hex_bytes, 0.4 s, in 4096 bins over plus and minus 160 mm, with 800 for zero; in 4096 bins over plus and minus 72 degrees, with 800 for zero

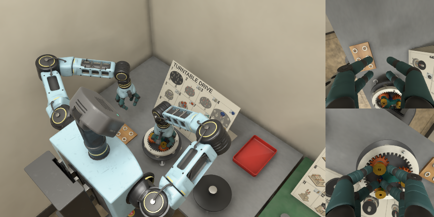R -38 1203 748, 0 100 0, -96 0 28, 27, tips 18 -22 130, 19 22 131, -19 8 127, -19 -9 127. L -212 1159 941, 0 100 0, 86 0 52, 29, tips 18 22 131, 19 -23 131, -19 -22 131, -19 22 131. Base. Camera 1310, -3 79 61, 100 4 0

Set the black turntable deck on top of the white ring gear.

8077F6780800800800C0C7FF80180D800800800800895829800779829800800800800800800BE6800800800800800800800800800800800800800800800
